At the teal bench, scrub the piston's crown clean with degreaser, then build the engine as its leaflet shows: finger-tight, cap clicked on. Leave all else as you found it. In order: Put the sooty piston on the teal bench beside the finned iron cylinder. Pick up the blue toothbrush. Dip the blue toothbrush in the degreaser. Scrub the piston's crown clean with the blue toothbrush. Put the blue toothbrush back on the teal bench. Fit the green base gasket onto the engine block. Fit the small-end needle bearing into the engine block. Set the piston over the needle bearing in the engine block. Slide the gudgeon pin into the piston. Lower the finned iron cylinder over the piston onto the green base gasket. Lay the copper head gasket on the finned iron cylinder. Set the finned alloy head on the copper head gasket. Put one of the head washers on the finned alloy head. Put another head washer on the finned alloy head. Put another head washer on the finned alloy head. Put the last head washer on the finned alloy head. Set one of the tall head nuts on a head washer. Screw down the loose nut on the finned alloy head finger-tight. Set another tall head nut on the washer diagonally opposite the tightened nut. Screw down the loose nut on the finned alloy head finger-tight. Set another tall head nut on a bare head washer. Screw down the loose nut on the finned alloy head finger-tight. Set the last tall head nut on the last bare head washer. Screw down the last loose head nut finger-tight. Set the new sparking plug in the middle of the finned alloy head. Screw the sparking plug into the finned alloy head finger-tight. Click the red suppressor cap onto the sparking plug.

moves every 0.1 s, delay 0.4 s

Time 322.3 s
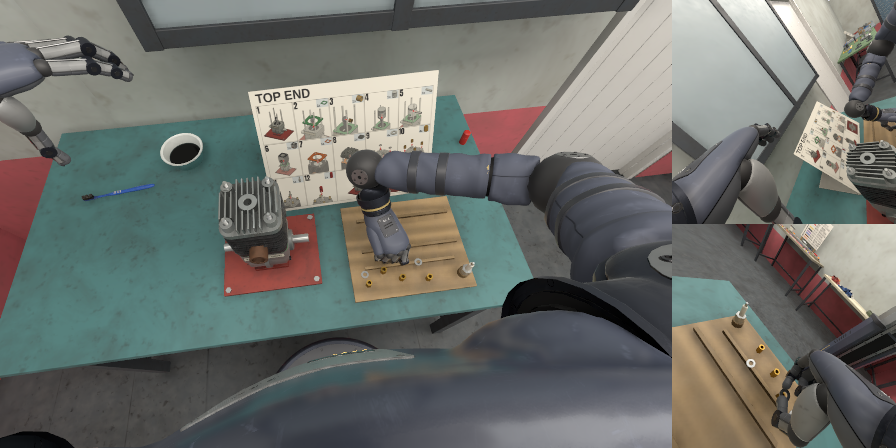C563 R527665322502600498545497411004t518533607i518559608m507544567r490541559l479540554e581594318 L419576332530591530437542435096t515523617i521384617m504383619r488382615l472386594e364570233 E484563

R463457509500522501500m500500499r500501499l500500499
R463457509500522501500m500500498
R464457510501522500500
R463459510501523500500
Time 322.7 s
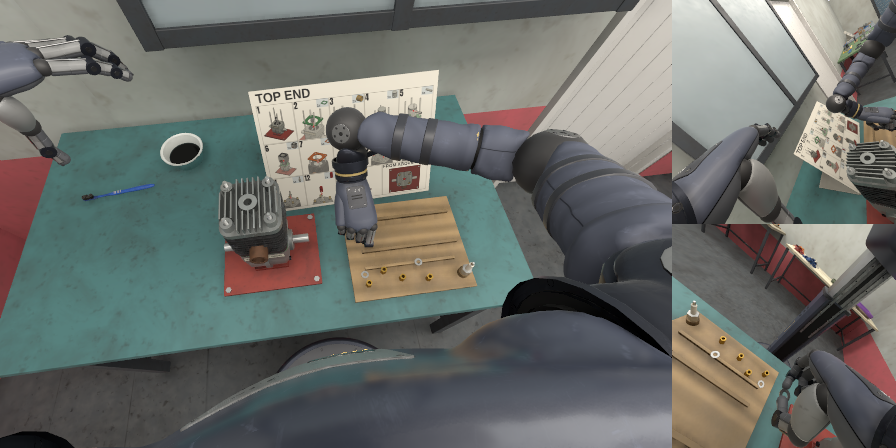C563 R510648326502600499514498401004t518533607i518559608m507544567r490541560l479540554e575590324 L419576332530591530437542435096t515523617i521384617m504383619r488382615l472386594e364570233 E484563

R460463510501523501500r500500499l500501500
R456468511500522501500
R453473512500522501500
R456482511501520500500
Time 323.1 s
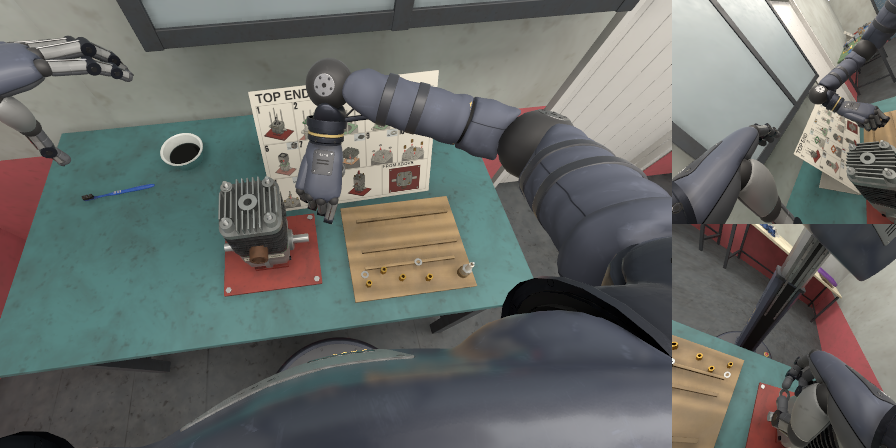C563 R494630330501600499481499402004t518533607i519559608m507544565r490542559l479540553e568586328 L419576332530591530437542435096t515523617i521384617m504383619r488382615l472386594e364570233 E484563

R464491509501516500500
R477500506501510501500
R490506503
R499507501
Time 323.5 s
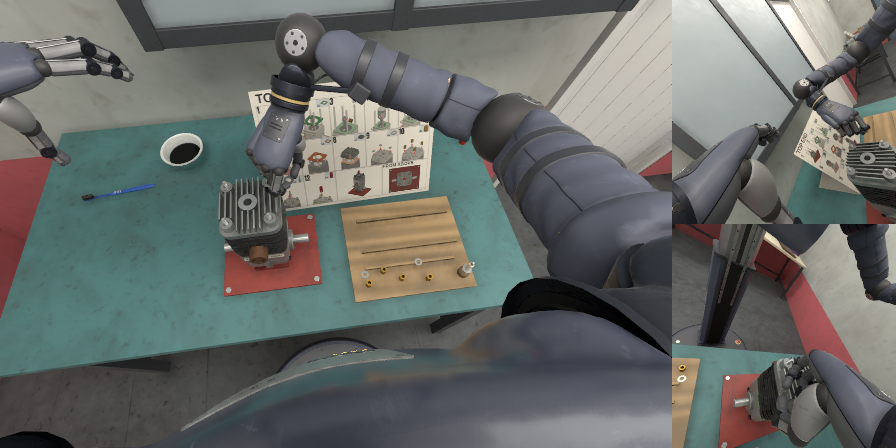C563 R475617335500600499450499413004t518533607i519559608m507544565r490542558l478541553e558582332 L419576332529591530437542435096t515523617i521384617m504383619r488382615l472386594e364570233 E484563

Rt499502498i500497499
R501501500m500500501r500500501l501499501
Rm500500502r500499502
hold
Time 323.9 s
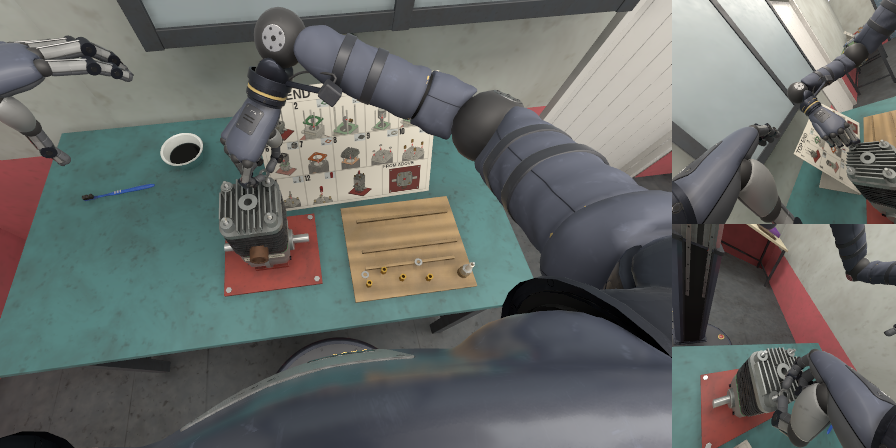C563 R467617337500600500440500420004t518533607i519559608m507544565r490542558l478541553e551581333 L419576332530591530437542435096t515523617i521384617m504383619r488382615l472386594e364570233 E484563

hold
hold
hold
hold
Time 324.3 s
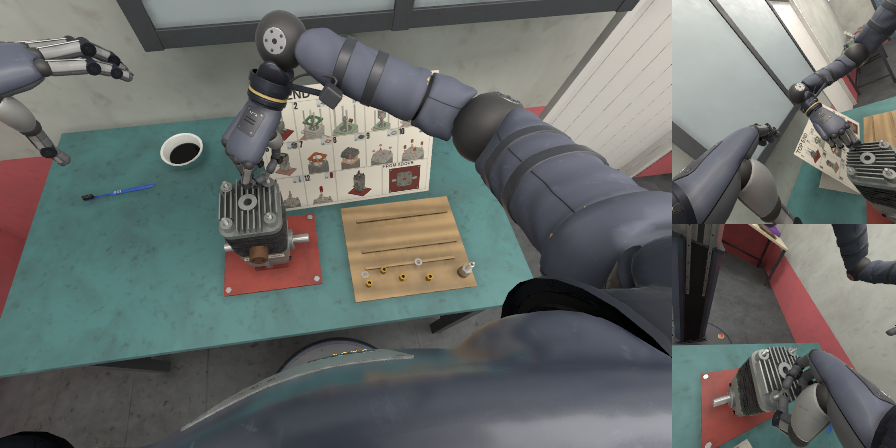C563 R467617337499600500440500420003t517533606i518559608m507544567r490542559l479540554e551582332 L419576332530591530437542435096t515523617i521384617m504383619r488382615l472386594e364570233 E484563

R500501500500500499500
R501501500499500498500
R501501499499500498500
R501502499499500498500
R501503499
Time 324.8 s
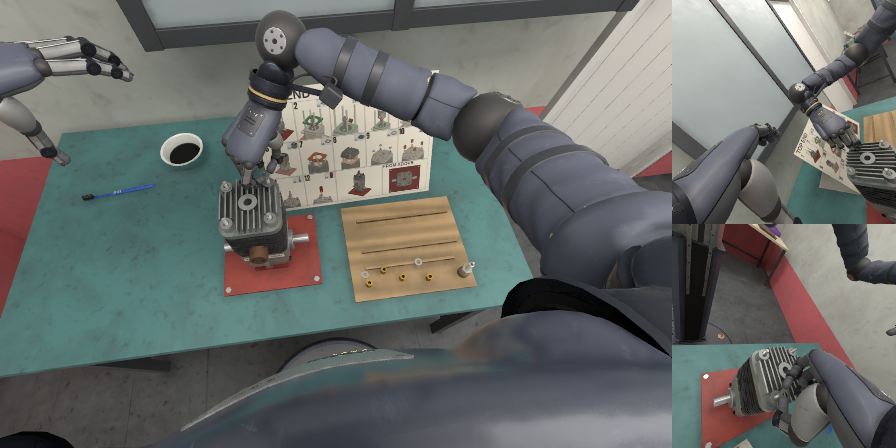C563 R467617337500600500440500420003t517533606i518559609m507544567r490541560l479540554e551582332 L419576332530591530437542435096t515523617i521384617m504383619r488382615l472386594e364570233 E484563

R501503500
R500503500500500499500
R500503500
R500504500
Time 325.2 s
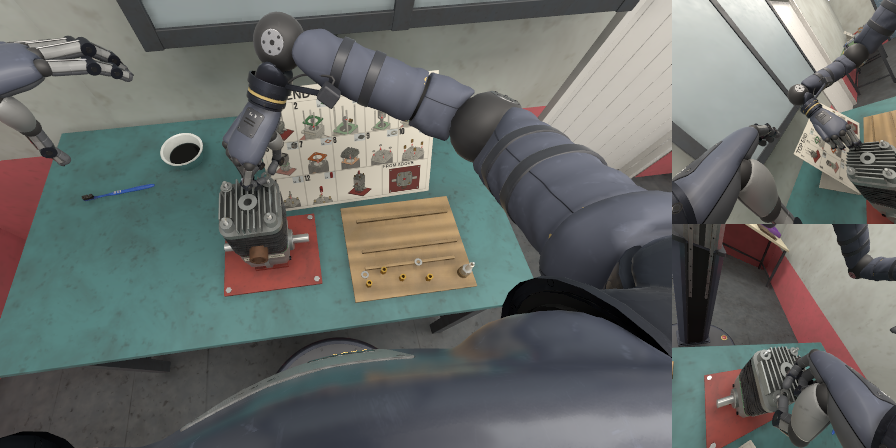C563 R467618337503600499440501420003t517533606i518559609m507544567r490541560l479540554e550582332 L419576332530591530437542435096t515523617i521384617m504383619r488382615l472386594e364570233 E484563

R500505500
R500506500
R500505499
R500504499
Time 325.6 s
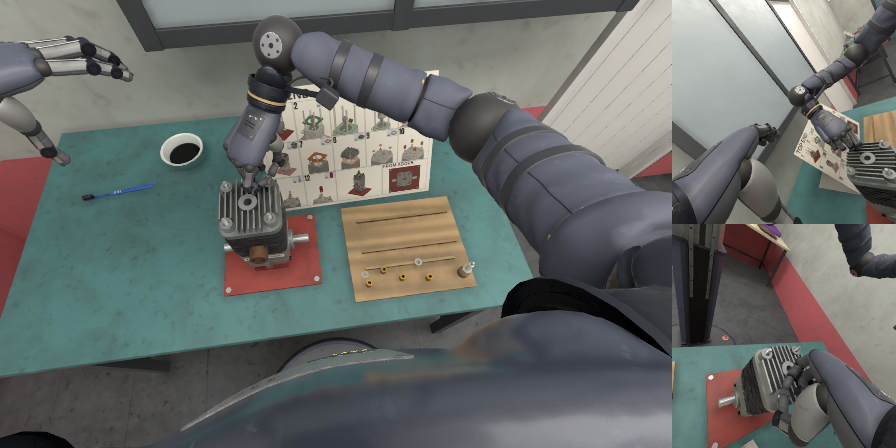C563 R467620337504600499440501420003t517533606i518559609m507544567r490541560l479540554e550582332 L419576332530591530437542435096t515523617i521384617m504383619r488382615l472386594e364570233 E484563

hold
hold
hold
Rt500501499i500498499
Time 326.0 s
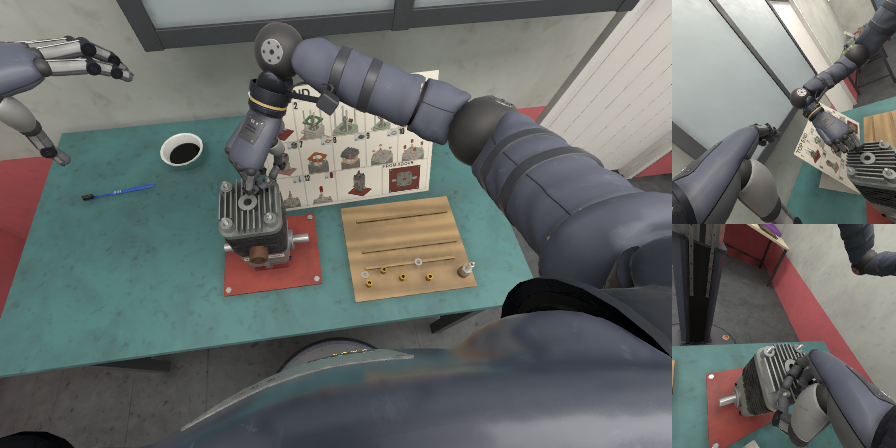C563 R467622337504600499440501420003t517533606i518559609m507544567r490541560l479540554e550583332 L419576332530591530437542435096t515523617i521384617m504383619r488382615l472386594e364570233 E484563

Rt500499500i500499500
Rt500498500i500502500
Rt500497501i500503500
Rt500496500i500505500
Ri499506500m500499503r500500502l500500502
Ri499504499m500499505r500499504
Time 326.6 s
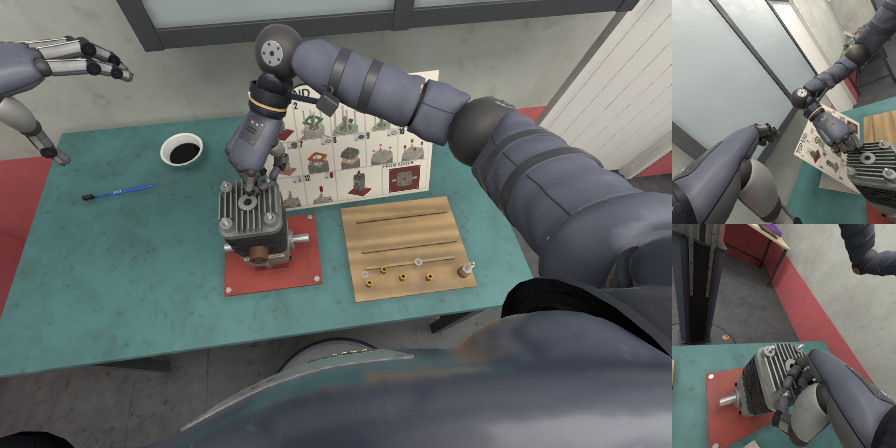C563 R467622337504600499440501420004t517532606i518559609m507544567r490541560l479540554e550583332 L419576332530591530437542435096t515523617i521384617m504383619r488382615l472386594e364570233 E484563

Rm500500505r500499505
Rm500500504r500499503l500500502
Rr500500502
Rl500500502
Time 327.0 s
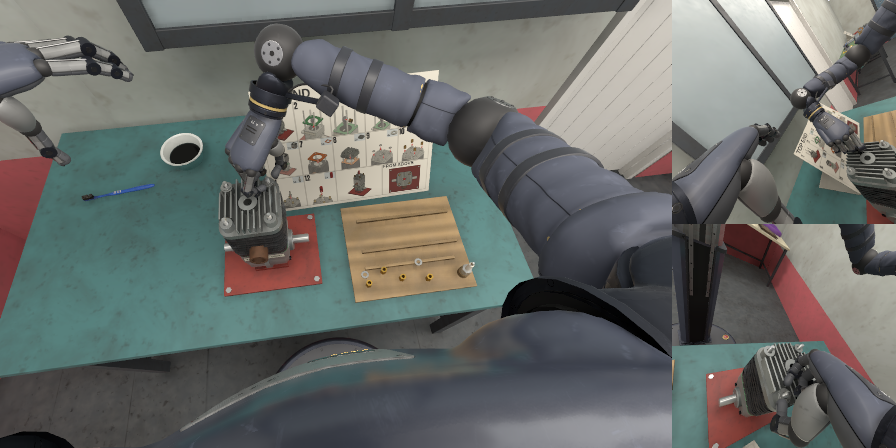C563 R467622337504600499440501420011t517528606i518565608m507543569r490541561l479540555e550583332 L419576332530591530437542435096t515523617i521384617m504383619r488382615l472386594e364570233 E484563

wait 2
R501495500t500498500i500502500l500499501
R501490500
R504484500500501500500t500498500
R510482498500503501500
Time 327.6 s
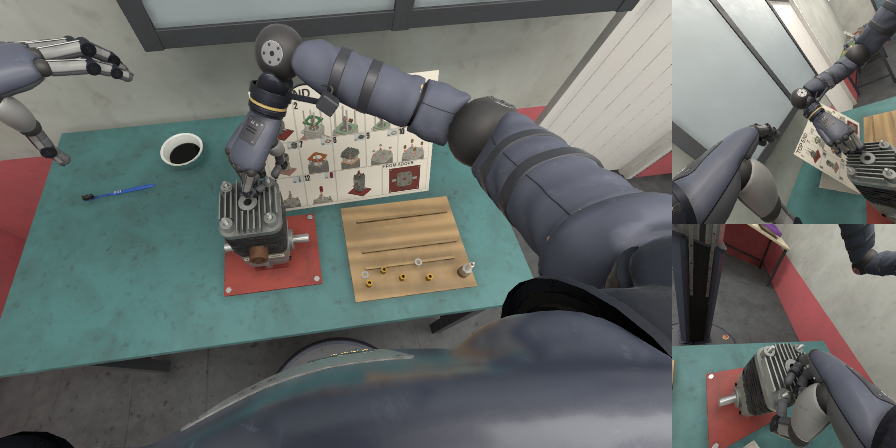C563 R467622337504600499440501420011t517528606i517566608m507543574r491540566l479540558e550583332 L419576332530591530437542435096t515523617i521384617m504383619r488382615l472386594e364570233 E484563

R524489495500506501500
R539501491499509501500
R548512489499511501500
R550519489500512501500
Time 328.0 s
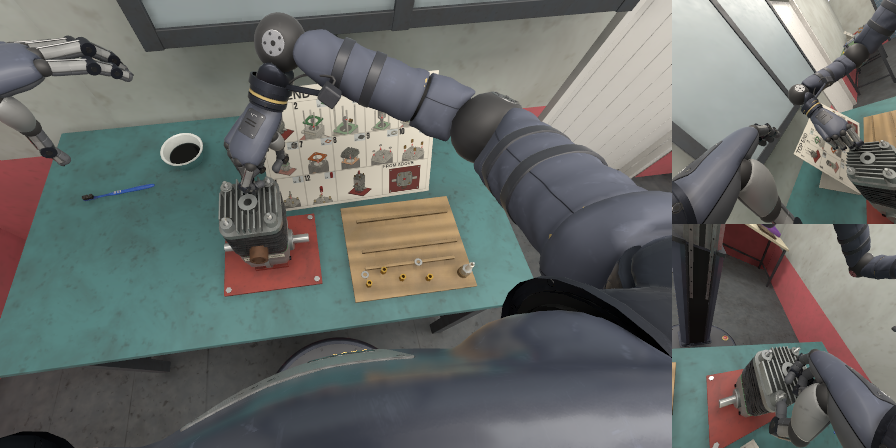C563 R469617337503600499439501421014t517526606i517568608m507543574r491540566l478539559e551582332 L419576332530591530437542435096t515523617i521384617m504383619r488382615l472386594e364570233 E484563

R548527489500513500500
R544532490500513500500
R541536491499512501500
R540538491500512501500
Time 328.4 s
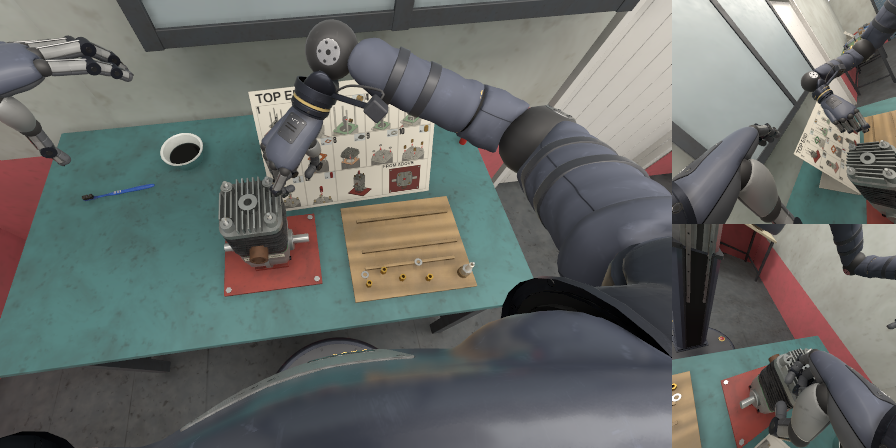C563 R485619333501600498429500430015t517526606i517568608m507543574r491540566l478539559e568584329 L419576332530591530437542435096t515523617i521384617m504383619r488382615l472386594e364570233 E484563

R541539491500513501500
R541539491500513501500
R541539491500512501500
R541538491500512501500e532486472
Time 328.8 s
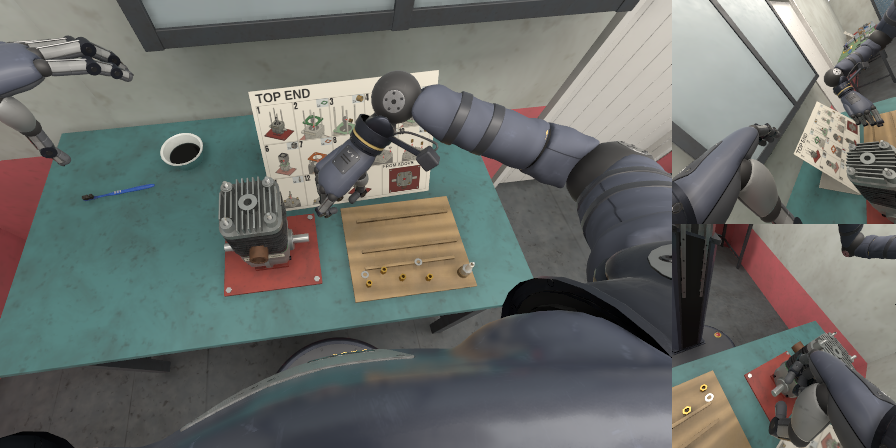C563 R504633329500600498417499445015t517526606i517568608m507543574r491540566l478539559e592588317 L419576332530591530437542435096t515523617i521384617m504383619r488382615l472386594e364570233 E484563

R542536490500513501500
R544534490500513501500
R545533490500512501500
R544532490500512500500
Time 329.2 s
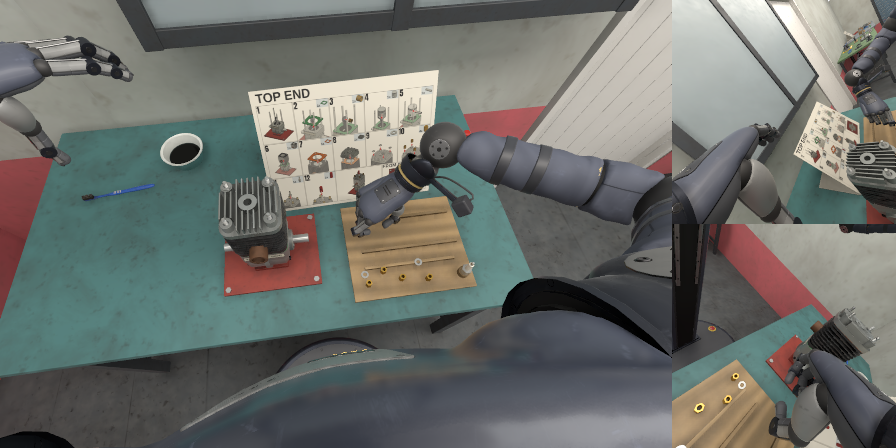C563 R521650325498600498408498461015t517526606i517568608m507543574r491540566l478539559e608586302 L419576332530591530437542435096t515523617i521384617m504383619r488382615l472386594e364570233 E484563

R534528492500509500500
R521523495501506500500
R509513498
hold
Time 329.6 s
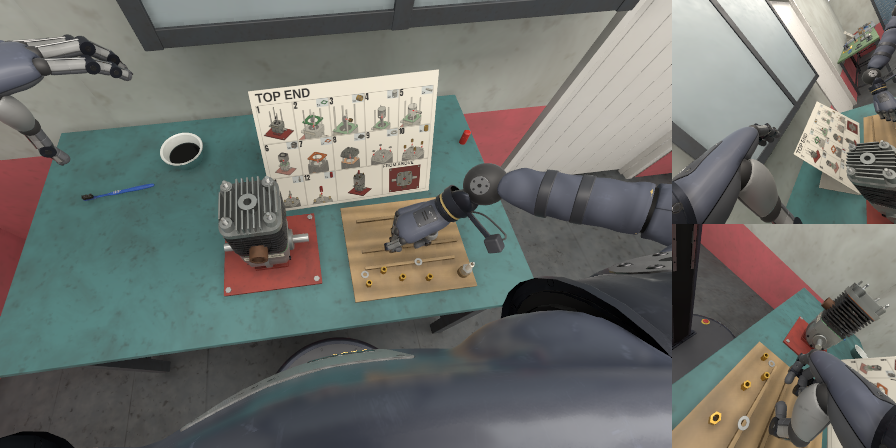C563 R540664321496600499402496479015t517526606i517568608m507543574r491540566l478539559e619579291 L419575332530591530437542435096t515523617i521384617m504383619r488382615l472386594e364570233 E484563

hold
R499500500
hold
hold
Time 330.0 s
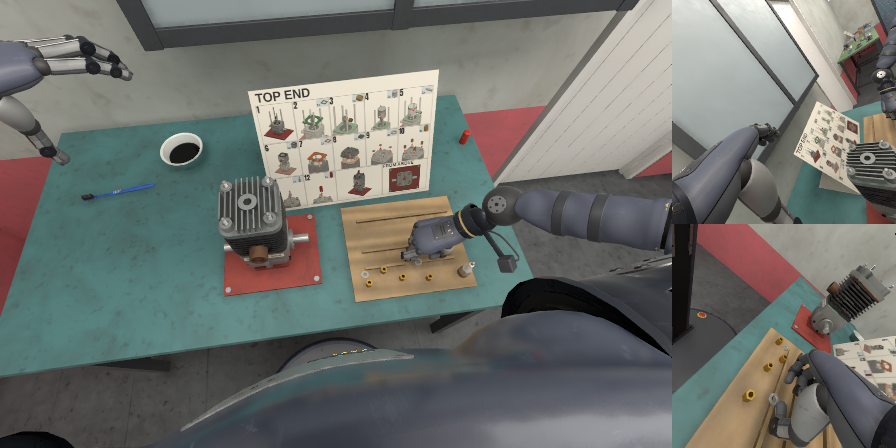C563 R548672319496600500401496487015t517526606i517568608m507543574r491540566l478539559e622577286 L419575332530591530437542435096t515523617i521384617m504383619r488382615l472386594e364570233 E484563

hold
R500506500
R501512500
R501517500
R500517500
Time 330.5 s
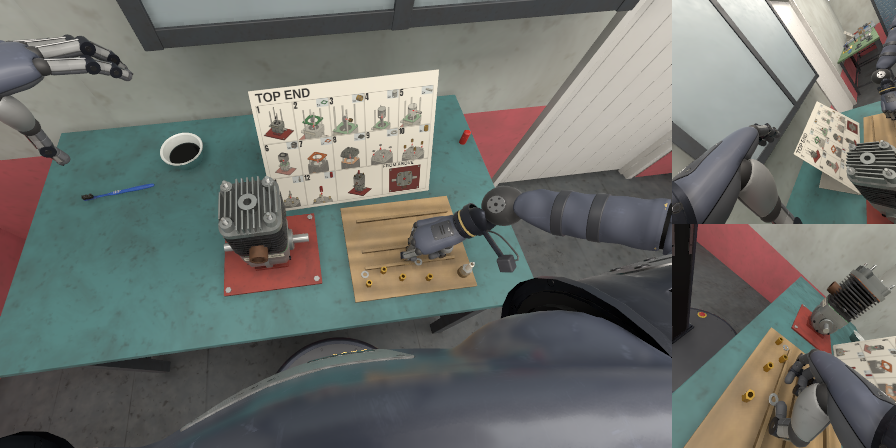C563 R548672319496600500401496487015t517526606i517568608m507543574r491540566l478539559e622577287 L419575332530591530437542435096t515523617i521384617m504383619r488382615l472386594e364570233 E484563

R500513500
R500508500
hold
hold
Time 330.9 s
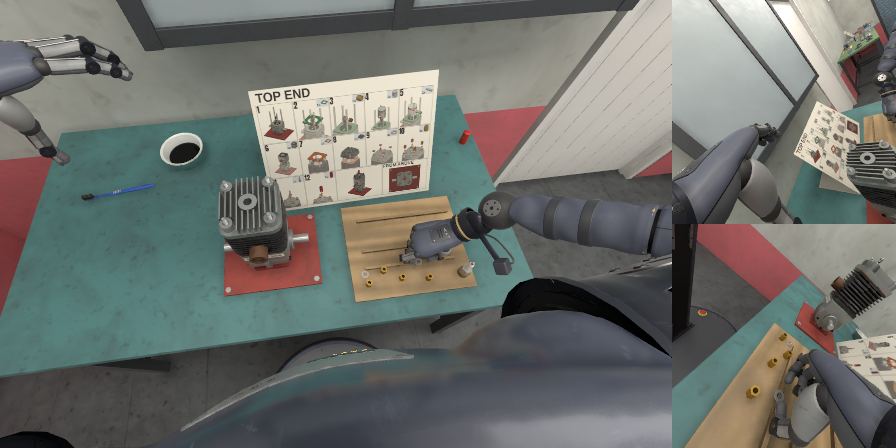C563 R548677319496600499401496487015t517526606i517568608m507543574r491540566l478539559e621580286 L419575332530591530437542435096t515523617i521384617m504383619r488382615l472386594e364570233 E484563

R500501500
hold
hold
Rt500505501i500495500
hold
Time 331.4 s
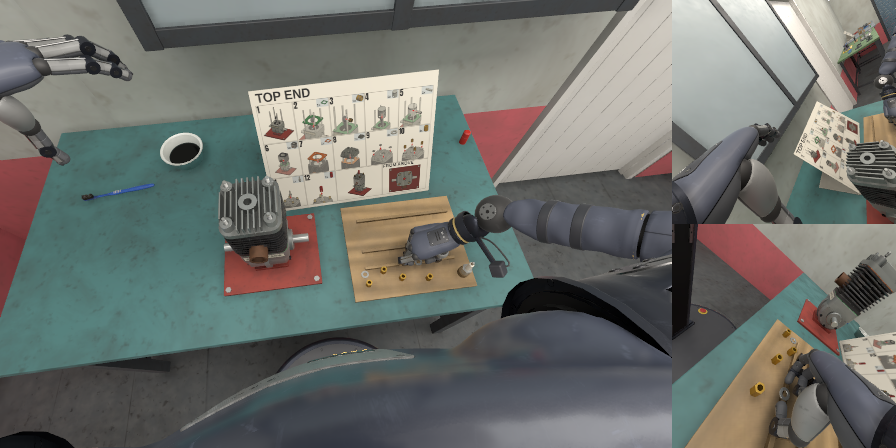C563 R548680319497600500401497487015t517526606i517568608m507543574r491540566l478539559e619583286 L419575332530591530437542435096t515523617i521384617m504383619r488382615l472386594e364570234 E484563

Ri500495500
R500500500i501495500
Ri501495500
Rt501502500i501495500
Rt500503500i500495500
Rt500500499i500499499
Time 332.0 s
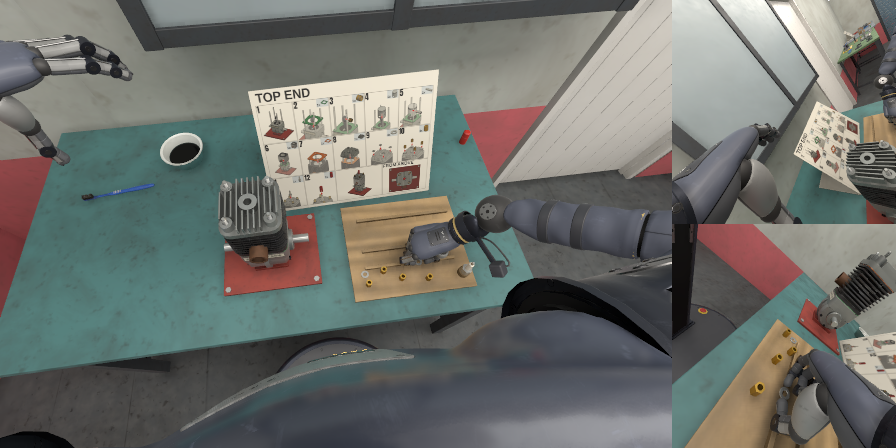C563 R548680319497600500401497487008t517530606i518563608m507543574r491540566l478539559e619583286 L419575332530591530437542435096t515523617i521384617m504383619r488382615l472386594e364570234 E484563

Rt500502498i500497497m500500499r499500499l501500499
R500501500t501504498i501496497m500500497r499500497l501500497
Rr500500497
Rt500504498i501494497m500500497r500500497l501500497
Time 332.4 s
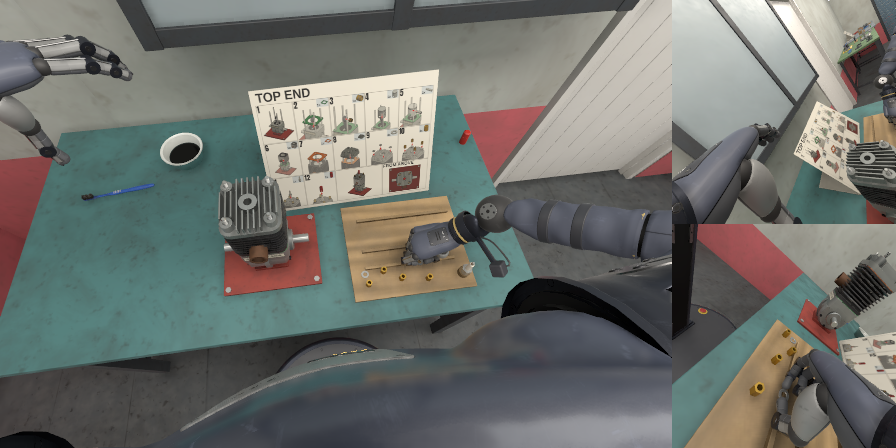C563 R548680319497600500401497487005t517531607i518559609m507543574r491540566l478539559e620583286 L419575332530591530437542435096t515523617i521384617m504383619r488382615l472386594e364570234 E484563

R500501499m500500497r500500497
Ri501494497m500500497l500501498
Rm500500497r500500497l500500498
hold
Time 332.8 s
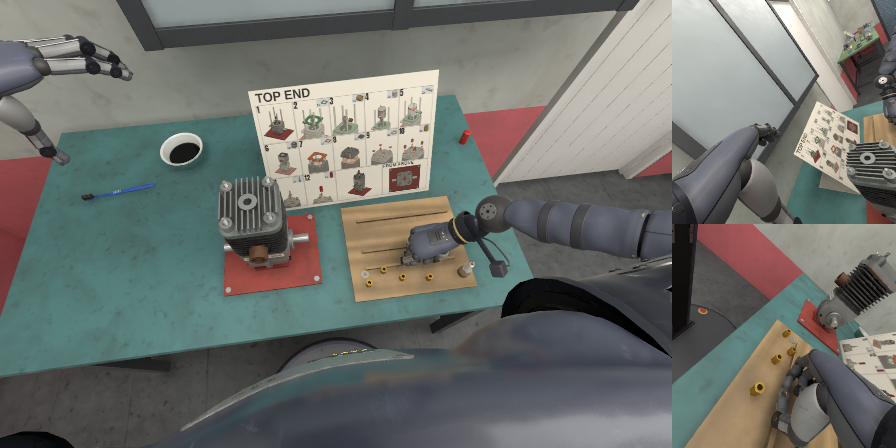C563 R548680319497600500401496487004t518532607i518559608m507543571r490540563l479539556e620583286 L419575332530591530437542435096t515523617i521384617m504383619r488382615l472386594e364570233 E484563

R500501500m500500497r500501497l500501498
hold
Rm500500497
Rm500501498r500501499l500501499
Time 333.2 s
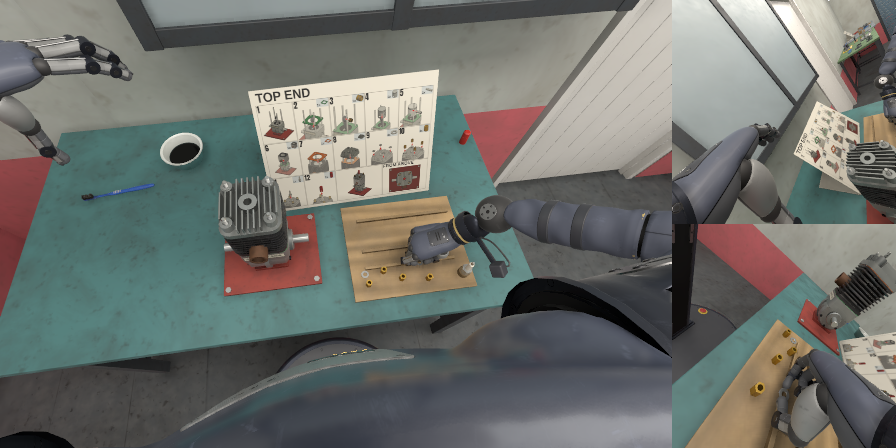C563 R548680319497600500401497487004t518532607i518560608m507543567r490540560l479540554e620583286 L419575332530591530437542435096t515523617i521384617m504383619r488382615l472386594e364570233 E484563

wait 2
R500499500m500501499r499501499
R500496500
R499492500
R498487501
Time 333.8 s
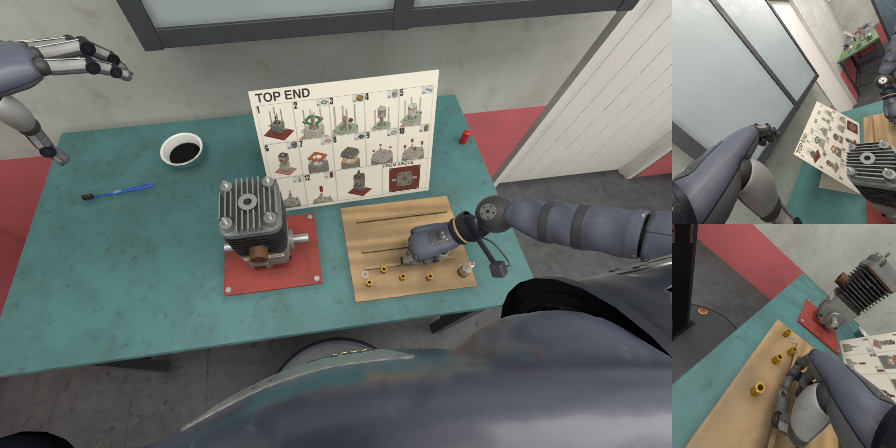C563 R548680319497600500401497487005t518532606i518560608m507544563r490541557l478541551e620583286 L419575332530591530437542435096t515523617i521384617m504383619r488382615l472386594e364570234 E484563

R493481505
R486476510499501500500
R477472516499502500500
R469468521500503500500
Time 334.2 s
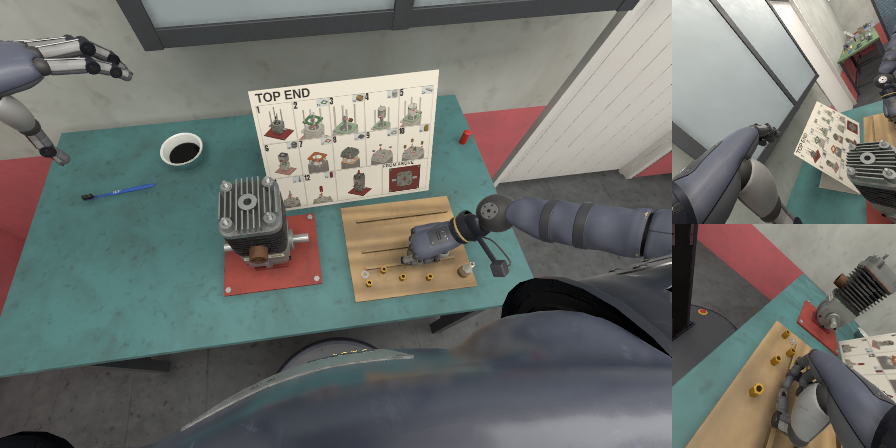C563 R548678319497600500401497487005t518532607i518560608m507545562r490542556l478542551e620582286 L419575332530591530437542435096t515523617i521384617m504383619r488382615l472386594e364570233 E484563

R464465524500503500500
R463464525500503500500
R462464524500503500500
R461463521500503500500
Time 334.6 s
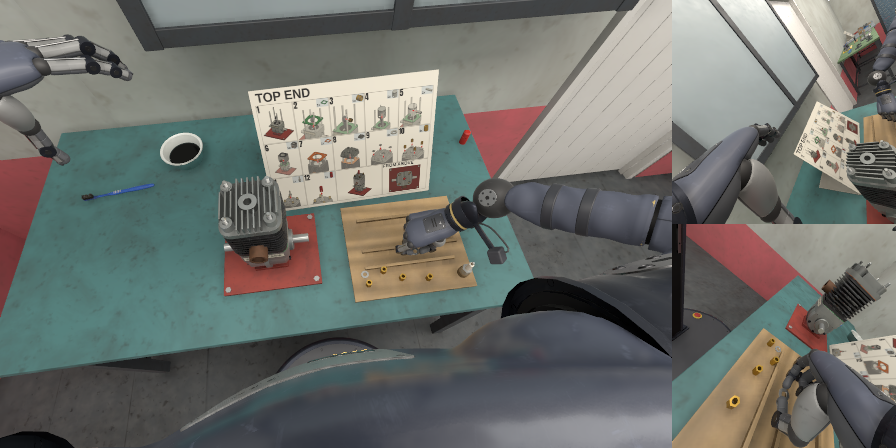C563 R542669323497600499401496488005t518532607i518560608m507545562r490542556l478542551e620580289 L419575332529591530437542435096t515523617i521384617m504383619r488382615l472386594e364570234 E484563

R460462515500503499500
R459462509500503499500
R458461503500504500500
R458461500500504500500
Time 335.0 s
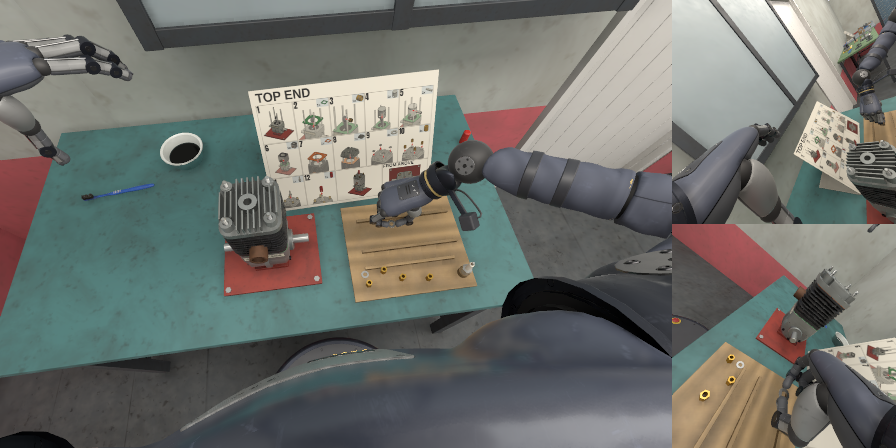C563 R527654333497600499400497493005t518532607i518560608m507545562r490542556l478542551e614583297 L419575332529591530437542435096t515523617i521384617m504383619r488382615l472386594e364570233 E484563

R458461499500503500500
R457461499500503500500
R457461498500503500500
R457463497500503500500
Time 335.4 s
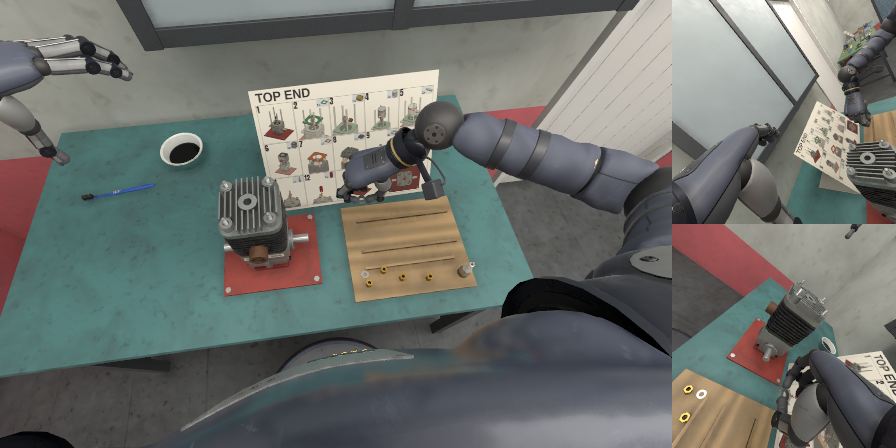C563 R509637338498600499400498498005t518532607i518560608m507545562r490542556l478542551e605586306 L419575332529591530437542435096t515523617i521384617m504383619r488382615l472386594e364570233 E484563

R457468493500503499500t499503498r500501499e457495526
R457476487500503499500
R456488479501503500500
R455498473501503500500
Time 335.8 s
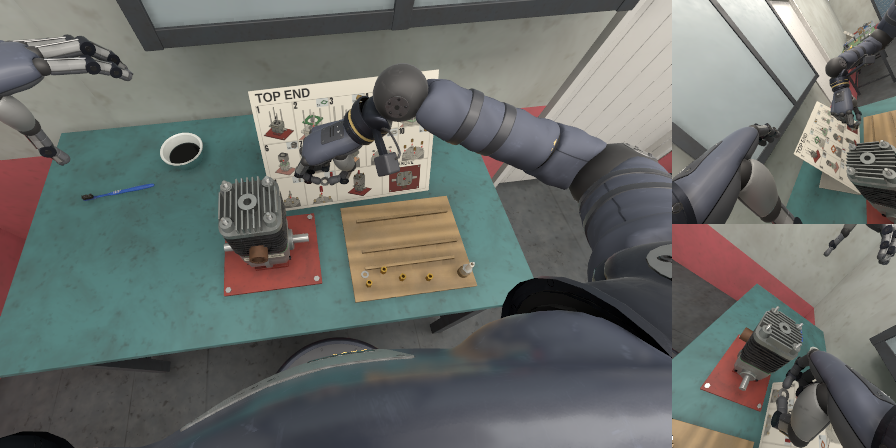C563 R491620337498600499400498502005t518532607i518560608m507545562r490542556l478542551e590588317 L419575332529591530437542435096t515523617i521384617m504383619r488382615l472386594e364570233 E484563

R455504468500503500500
R457507466500503500500
R465511471500503500500
R474512479
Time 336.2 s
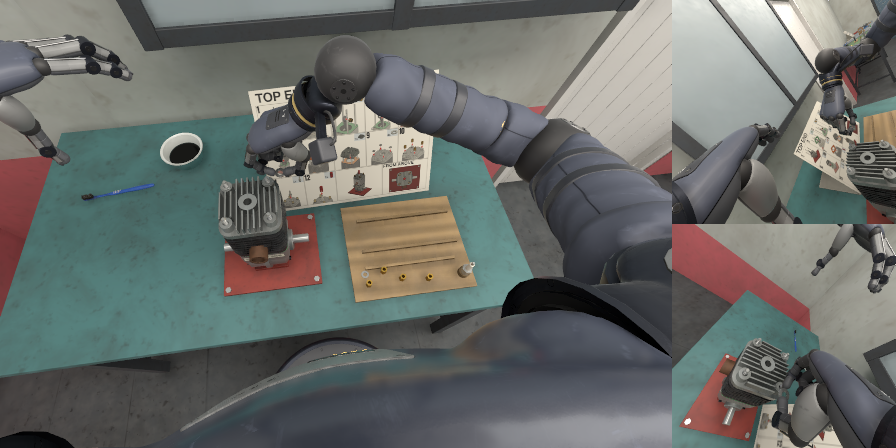C563 R472610332499600499400499507005t517532607i518560608m507545562r490543556l478542551e572588326 L419575332529591530437542435096t515523617i521384617m504383619r488382615l472386594e364570233 E484563

R486512489
R496509496
R501506500
R501502500
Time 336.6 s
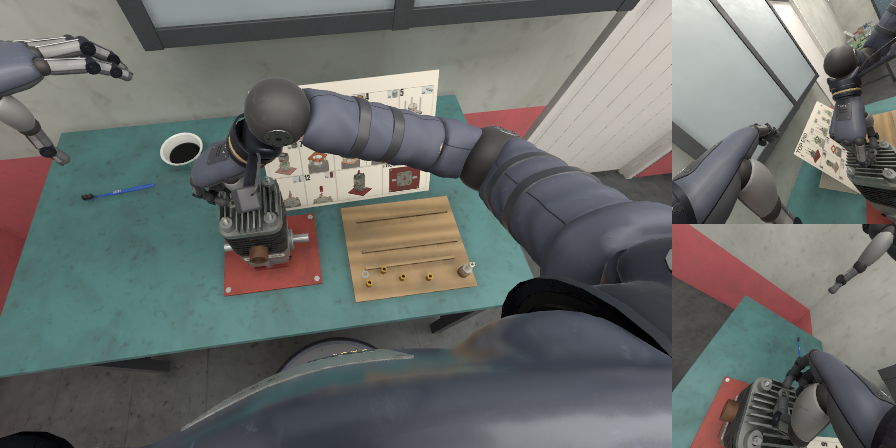C563 R454613319500600500401500511005t517532607i518560608m507545562r490543556l478542551e553592326 L419575332529591530437542435096t515523617i521384617m504383619r488382615l472386594e364570234 E484563

hold
R500499500500501500500
hold
hold
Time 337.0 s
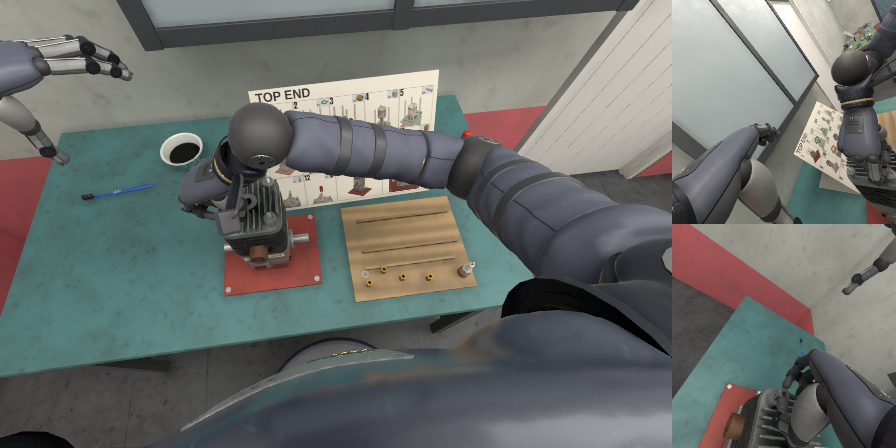C563 R451617316500600500401500512005t517532607i518560608m507545562r490543556l478542551e550594325 L419575332530591530437542435096t515523617i521384617m504383619r488382615l472386594e364570233 E484563

hold
R500501500
hold
R499502500500500499500
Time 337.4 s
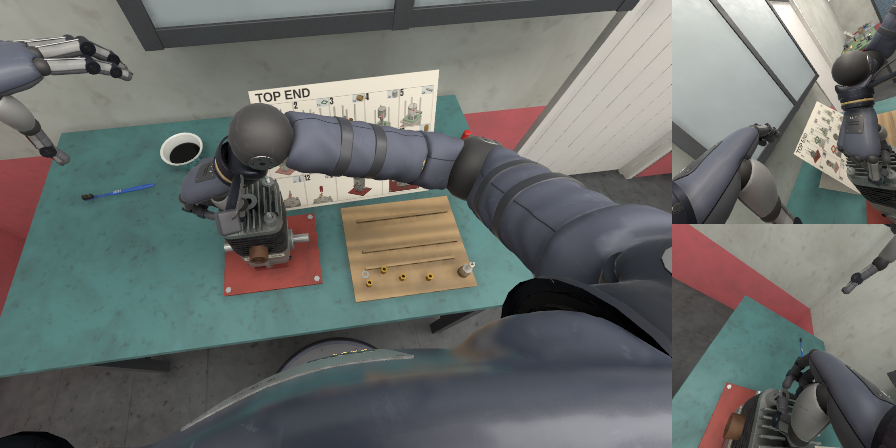C563 R451617316500600499401500513005t517532607i518560608m507545562r490543556l478542551e550594325 L419575332530591530437542435096t515523617i521384617m504383619r488382615l472386594e364570233 E484563

R499502500
R499503499
R500503499
R500503500
R501504500
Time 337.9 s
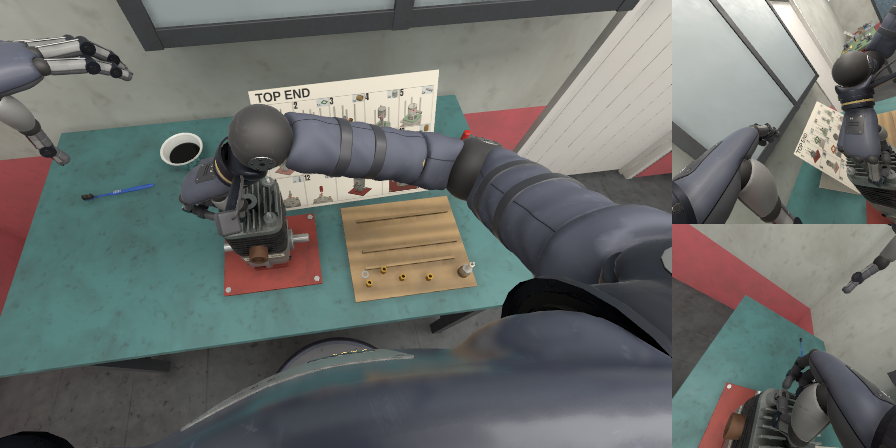C563 R450618316500600499401500513005t517532607i518560608m507545562r490543556l478542551e550595325 L419575332530591530437542435096t515523617i521384617m504383619r488382615l472386594e364570233 E484563

R500505500
R500506500
R500505500
R500504500
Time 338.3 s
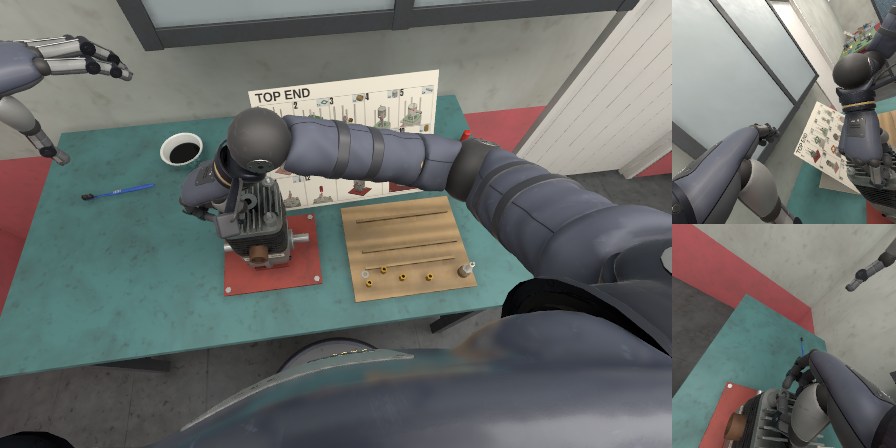C563 R450619316500600500401501512005t517532607i518559608m507545562r490543556l478542551e550595324 L419575332530591530437542435096t515523617i521384617m504383619r488382615l472386594e364570233 E484563

hold
R500501500
hold
hold
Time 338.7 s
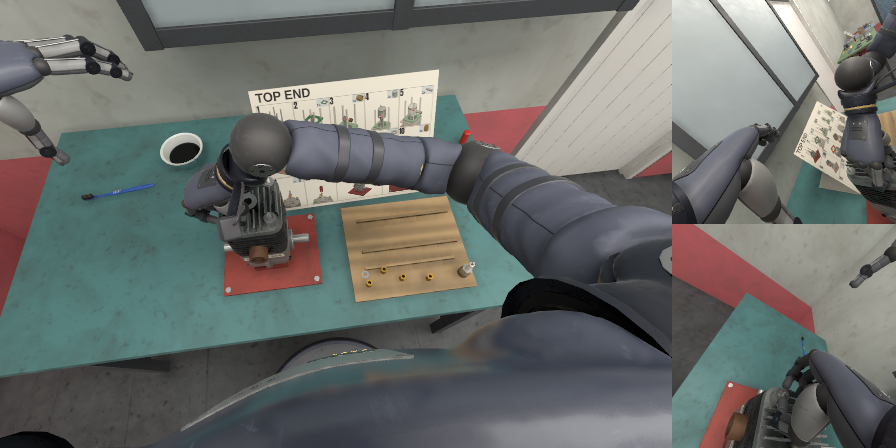C563 R450621316501600500401501512005t517532607i518559608m507545562r490543556l478542551e550596324 L419575332530591530437542435096t515523617i521384617m504383619r488382615l472386594e364570233 E484563

hold
Rt500502499i501496498
Rt501500500i500499500
Rt500498500i500502500
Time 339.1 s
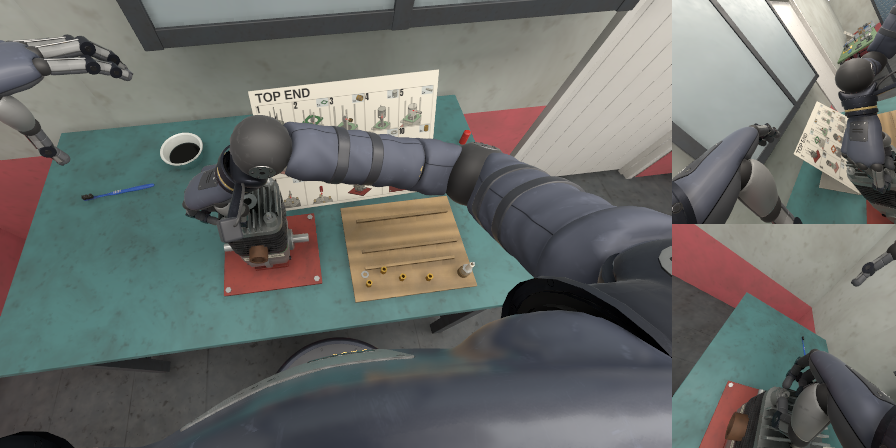C563 R450622316501600500401501512005t517532607i518559608m507545562r490543556l478542551e550596323 L419575332530591530437542435096t515523617i521384617m504383619r488382615l472386594e364570233 E484563

Rt500497501i500503500
Rt499495500i499507500m500500501r500500501l500500501
Rt500497500m500499505r500498504
Rt500499499m500498507r500499503l501498505
Rm500498508r500498506l500499503
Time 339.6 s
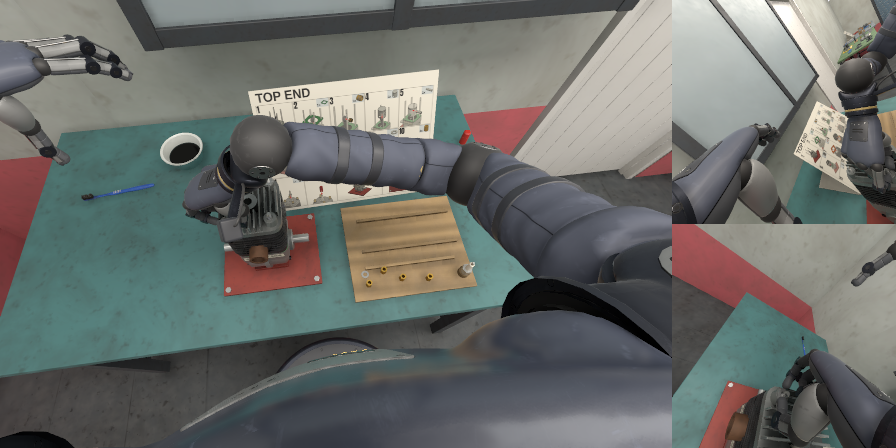C563 R450622316501600499401501513007t517531607i518560608m507545562r490543556l478542551e550596323 L419575332530591530437542435096t515523617i521384617m504383619r488382615l472386594e364570233 E484563

Rm499500506r500499505l501497504
Rm499501504r500500504l501498503
Rr500500502l501499503
Rr500500502
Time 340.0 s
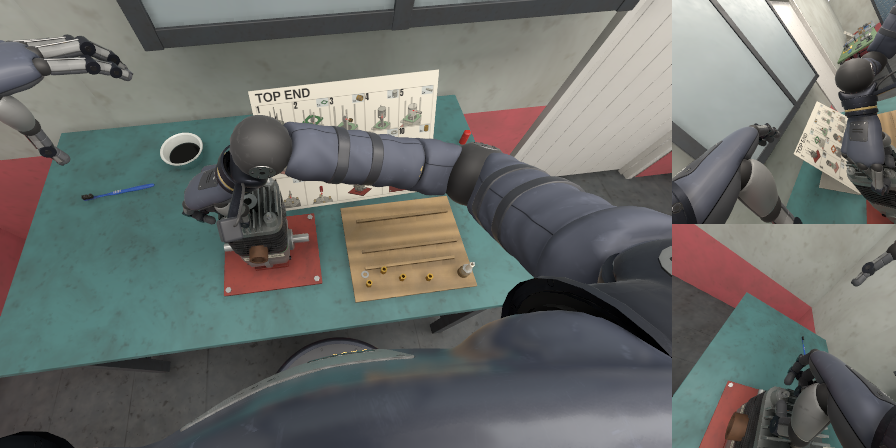C563 R450622316501600499401501513012t517527607i517566608m507543568r490541559l478540554e550596323 L419575332530591530437542435096t515523617i521384617m504383619r488382615l472386594e364570233 E484563

Rm500500501r500500502
R501497500t500498500i500501500l500501501
R501492500r500500501
R502485502
R505478504i500500499
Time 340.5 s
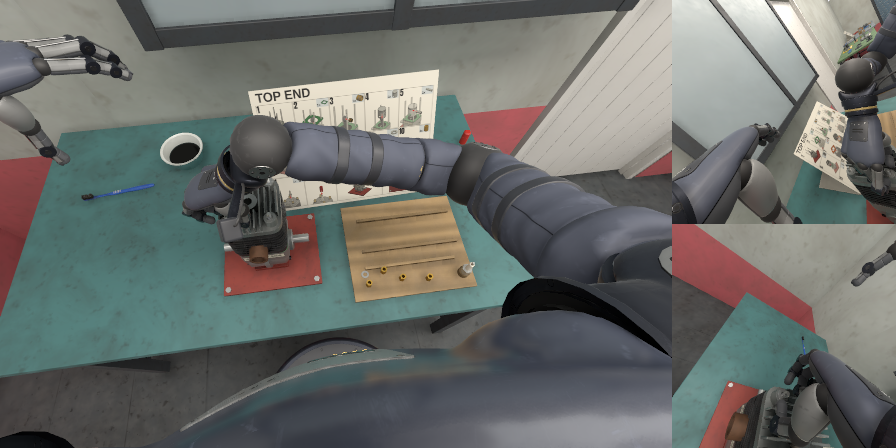C563 R450622316501600500401501513013t517528607i517567608m506544573r490540565l479538558e550596323 L419575332530591530437542435096t515523617i521384617m504383619r488382615l472386594e364570233 E484563

R514477513
R526481525500501500500
R536485532500502500500
R541489533500502500500
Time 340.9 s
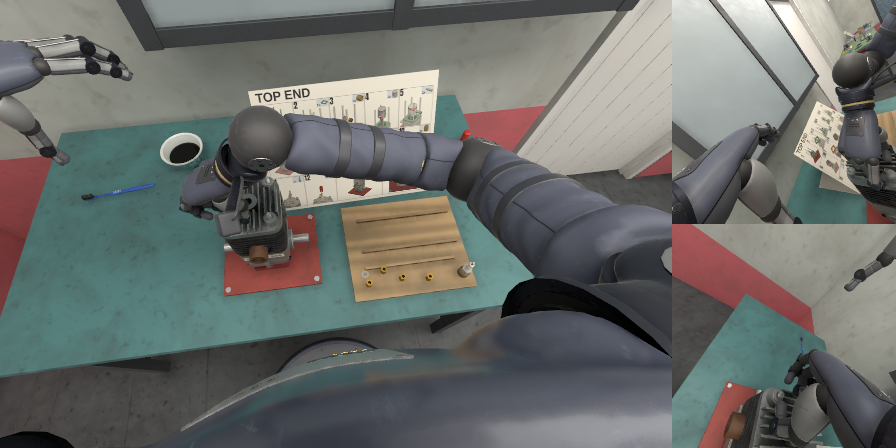C563 R451617316501600499401501513015t517526607i517568608m506544574r490540566l479539559e550595324 L419575332530591530437542435096t515523617i521384617m504383619r488382615l472386594e364570233 E484563

R545496528500502500500
R548504519500502500500
R551511509500502501500
R553517501500502501500
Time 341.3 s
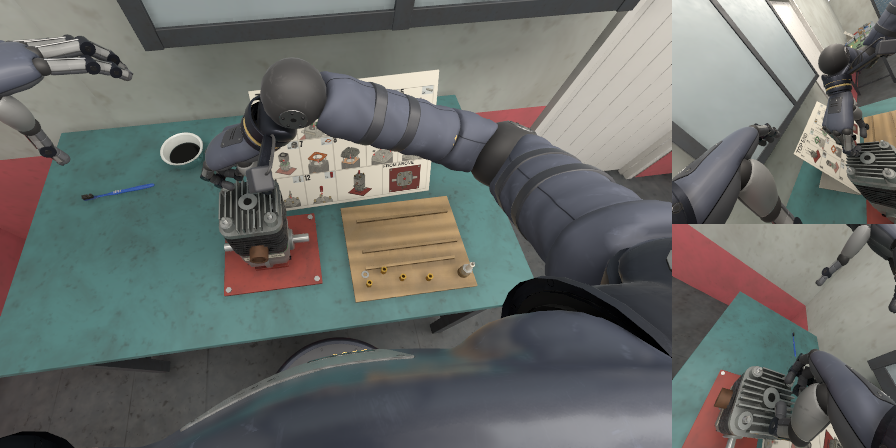C563 R463609327500600500401500514015t517526607i517568607m506544574r490540566l479539559e559590327 L419575332530591530437542435096t515523617i521384617m504383619r488382615l472386594e364570233 E484563

R550524495500503500500
R544530491
R535537487500502500500
R526544484500502500500
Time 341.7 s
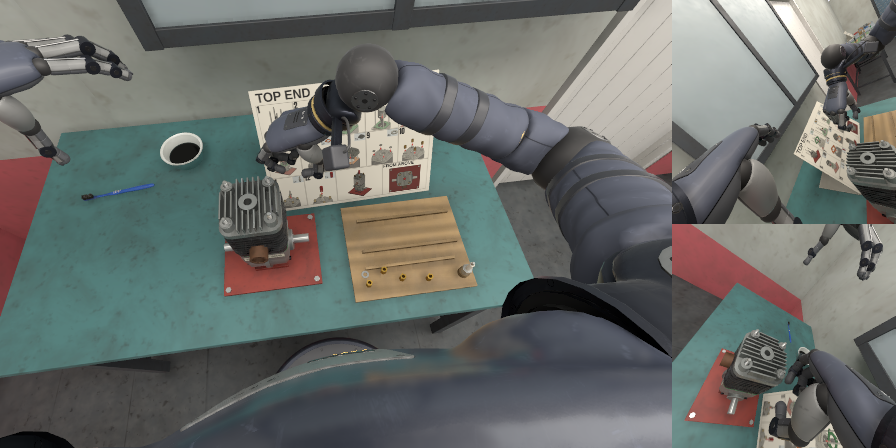C563 R484612334499600500402499517015t517526607i517568607m506544574r490540566l479539559e580588323 L419575332530591530437542435096t515523617i521384617m504383619r488382615l472386594e364570233 E484563

R520550481500502500500
R518552480500502501500
R518552480500503501500
R517552480
